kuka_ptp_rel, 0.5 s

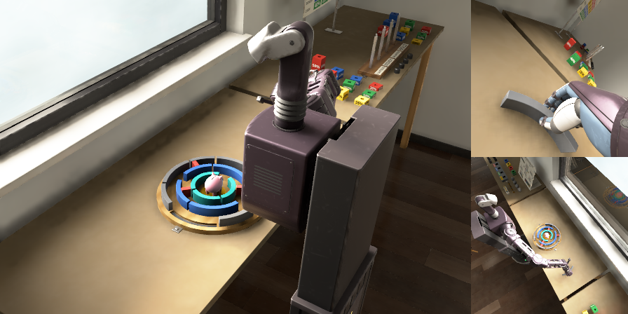R joints 55 75 -90 53 59 -45 86, 372 -674 832, 0 0 -100, 12 -99 0, 9, tips 12 28 104, 20 49 106, 5 50 106, -8 33 52, -16 31 48. Torso joints 695. Base. Camera -348 884 1847, 42 -71 -56, -85 -53 3

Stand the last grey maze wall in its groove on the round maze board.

PTP_REL {A1 3.26, A2 4.13, A3 2.12, A4 5.94, A5 -1.36, A6 -5.12, A7 -1.34}
GRIP(0.0)
